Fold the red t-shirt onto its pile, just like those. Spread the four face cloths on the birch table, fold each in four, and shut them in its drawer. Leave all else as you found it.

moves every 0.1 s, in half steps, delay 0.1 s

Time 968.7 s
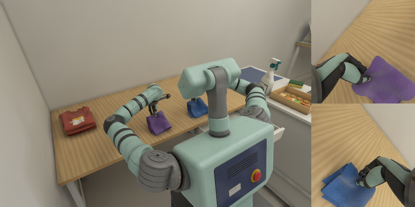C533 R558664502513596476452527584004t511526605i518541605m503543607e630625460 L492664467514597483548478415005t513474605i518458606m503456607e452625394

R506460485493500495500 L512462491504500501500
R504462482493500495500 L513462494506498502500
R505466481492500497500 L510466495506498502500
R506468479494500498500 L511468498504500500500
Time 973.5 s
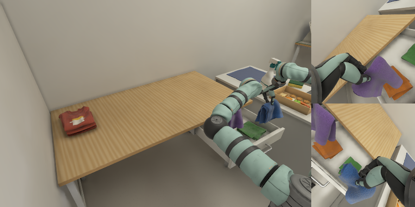C533 R655646461519591465455540580003t511525605i518541605m503542607e725612433 L598646445512599495548490413004t512474605i518458606m502456607e552613374

hold
L504494495
hold
hold
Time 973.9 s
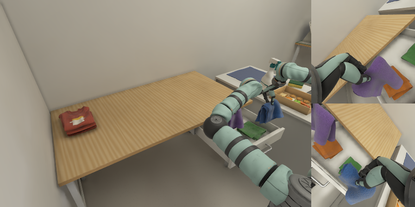C533 R655646461519592465455540580003t511525605i518541605m503542607e725612432 L598646445511599495548490413004t512474605i518458606m502456607e552613374

R502498490 L497500503502500501500
R507498481 L497504509506500502500
R511498474 L500506513507500505500
R513500471 L499508515509500505500
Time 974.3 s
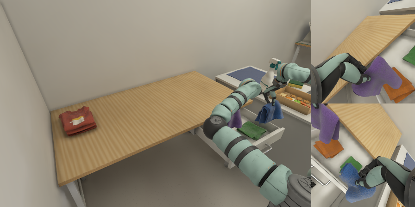C533 R656646459519592465455540580003t511525605i518541605m503542607e727612431 L597647447510599497549492413004t512474605i518458606m502456607e553614374

R514502467498500499500 L498512518509500505500
R515502465 L495514519509500503500
R517502466499498497500 L495514519511500506500
R517504464 L495516519512498507500
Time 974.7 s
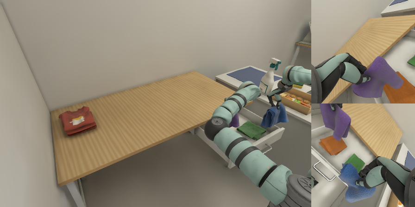C533 R659648452520591464455541580003t511525605i518541605m503542607e732610428 L597651452506600503549500413004t512473605i518457606m502456607e554617375

R519508460498500499500 L496518518512498507500
R521508461496500499500 L496520518512500507500
R521508459 L496524518512500507500
R521512459496500499500 L496528516514500509500
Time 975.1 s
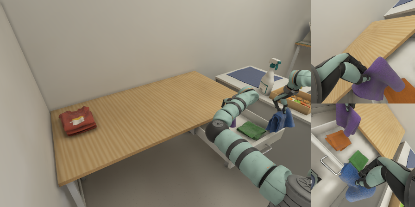C533 R664650444521591463455542579003t511525605i518541605m503542607e737608424 L596656457501599512549510413004t513473605i518457606m502456608e556620376

R521514459 L496530516514500509500t505461480
R521516459496500499500 L496528516514500509500
R520520463 L494528517514500509500
R517522466497500497500 L491526518512500507500
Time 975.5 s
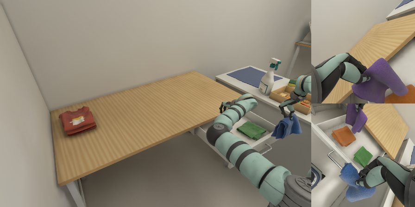C533 R669654435521590461456544578003t511525605i518541605m503542607e743605419 L595663462494598521548521415004t513472605i518457606m502455608e557625376

R515524471 L485524524514500509500
R514528473498500499500 L480522531514500509500
R511530476498500499500 L482520532512500509500
R509532482 L484518528512500509500
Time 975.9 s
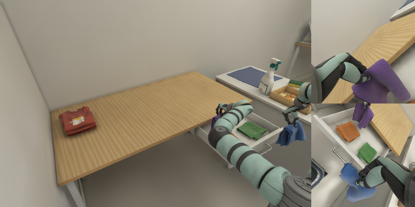C533 R672661429523589460456546577003t511525605i518541605m503542607e746603415 L591669469488595530546532417004t513472605i518456606m502455608e560630377

R507532488498500499500 L487518519509500505500
R503530492 L492516510
R499528496 L497516503
R499528497 L498514499502500501500
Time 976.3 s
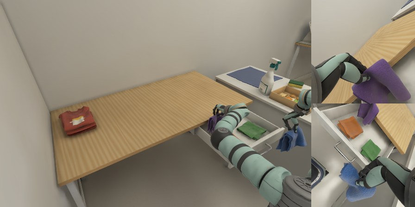C533 R673669427523588459456547577003t511525605i518541605m503542607e746604415 L589673473485593534545537419004t513472605i518456606m502455608e563632378

R499524497 L499512497
R499520497 L499510497
R499512497 L499504497
hold
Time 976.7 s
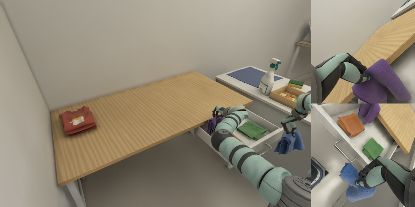C533 R673675427523588459456547577003t511525605i518541605m503542607e746607416 L589677474485593534545538419004t513472605i518456606m502455608e564634378

hold
L499496496
hold
hold
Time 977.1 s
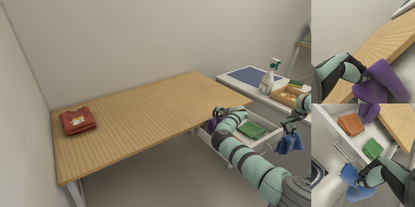C533 R673675427523588459456547577003t511525605i518541605m503542607e746608416 L589677474485593534545538419004t513472605i518456606m502455608e564635378

hold
hold
hold
hold
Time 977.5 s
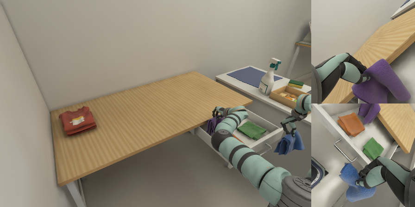C533 R673675427523588459456547577003t511525605i518541605m503542607e746608416 L589677474485593534545538419004t513472605i518456606m502455608e564635378

hold
hold
hold
hold
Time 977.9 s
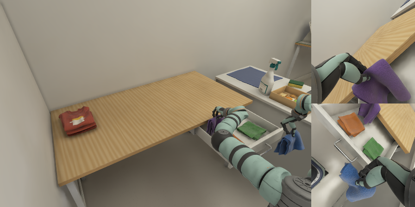C533 R673675427523588459456547577003t511525605i518541605m503542607e746608416 L589677474485593534545538419004t513472605i518456606m502455608e564635378

R497502503 L501502492e504498501
R492508510 L502506488
R491512514 L504506484500498500500
R488512515 L506508483
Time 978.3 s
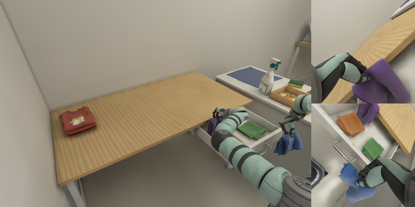C533 R672676429523588459456547577003t511525605i518541605m503542607e745609418 L589678472485593534545538419004t513472605i518456606m502455608e563634377

R487510519502502501500 L506508483
R486510521 L507506481
R486510521502500501500 L510504478
R485510524 L511502476
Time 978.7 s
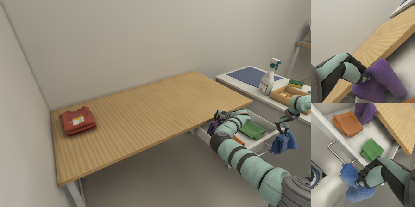C533 R669680434522589459457546577003t511525605i518541605m503542607e743614421 L591681469484593534546537419004t513472605i518456606m502455608e562637376

R482508526502500501500 L511502474498500499500
R482506527 L511502474
R481504529504500501500 L514502473499500497500e494502498
R480504531 L514502473499500497500
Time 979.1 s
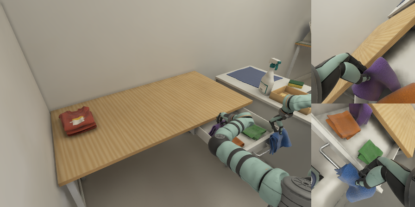C533 R665682440522589460456545578003t511525605i518541605m503542607e739619424 L594682464485593533546536419004t513472605i518456606m502455608e560639375

R480504531 L514502473498500499500
R480504533502500501500 L515504471496500499500
R480506533504500501500 L515506471
R480508533504500501500 L514506473498500499500
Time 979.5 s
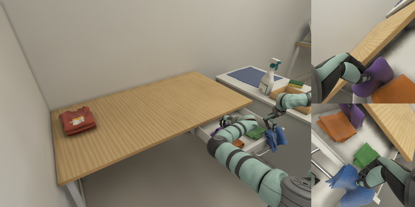C533 R661684448521590461456544578003t511525605i518541605m503542607e734623428 L597684458486594531546534418004t513472605i518456606m502455608e559640374

R480508533504500501500 L512508472
R480508533506500502500 L512510472498500499500
R480508533 L514512473
R480510533503500503500 L514512473498500499500e501508498
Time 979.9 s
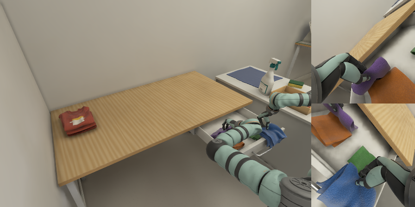C533 R656687456521591464456542579003t511525605i518541605m503542607e729627430 L600686452487594530547533418004t513472605i518456606m502455608e558643373

R480512531505500504500 L511512474496500499500
R481512529506500502500 L513512477
R481512529506500502500 L513512477499500497500
R482514527506500502500 L511512474497500497500
